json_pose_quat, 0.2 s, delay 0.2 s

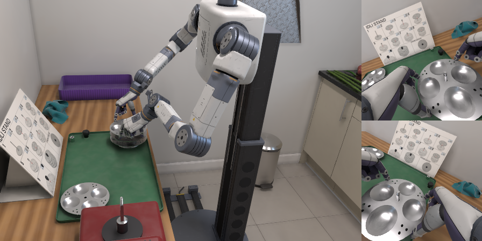R 414 -229 84, -4 30 -95, 99 13 0, 61, tips 11 -5 125, 13 97 126, 7 45 62, -10 43 56, -22 41 51. L 396 -85 85, 4 -30 -95, -99 -14 0, 58, tips 10 3 124, 13 -96 126, 6 -45 63, -10 -43 56, -22 -41 51. Base. Camera 466 1201 862, -20 -86 -48, -98 19 6
{"right": {"position": [0.414, -0.229, 0.084], "rotation": [0.115, -0.651, -0.744, -0.101], "gripper": 0.061, "thumb": [0.011, -0.005, 0.125], "index": [0.013, 0.097, 0.126], "middle": [0.007, 0.045, 0.062], "ring": [-0.010, 0.043, 0.056], "little": [-0.022, 0.041, 0.051]}, "left": {"position": [0.396, -0.085, 0.085], "rotation": [0.101, 0.744, -0.650, 0.117], "gripper": 0.058, "thumb": [0.010, 0.003, 0.124], "index": [0.013, -0.096, 0.126], "middle": [0.006, -0.045, 0.063], "ring": [-0.010, -0.043, 0.056], "little": [-0.022, -0.041, 0.051]}, "base": [0.000, 0.000, 0.000]}

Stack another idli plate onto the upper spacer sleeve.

{"right": {"position": [0.415, -0.242, 0.086], "rotation": [0.116, -0.649, -0.745, -0.103], "gripper": 0.066, "thumb": [0.011, -0.009, 0.124], "index": [0.013, 0.102, 0.125], "middle": [0.007, 0.044, 0.063], "ring": [-0.010, 0.042, 0.057], "little": [-0.021, 0.041, 0.051]}, "left": {"position": [0.394, -0.072, 0.086], "rotation": [0.104, 0.743, -0.651, 0.118], "gripper": 0.072, "thumb": [0.015, 0.013, 0.123], "index": [0.015, -0.106, 0.123], "middle": [0.006, -0.045, 0.072], "ring": [-0.010, -0.040, 0.066], "little": [-0.022, -0.040, 0.056]}}
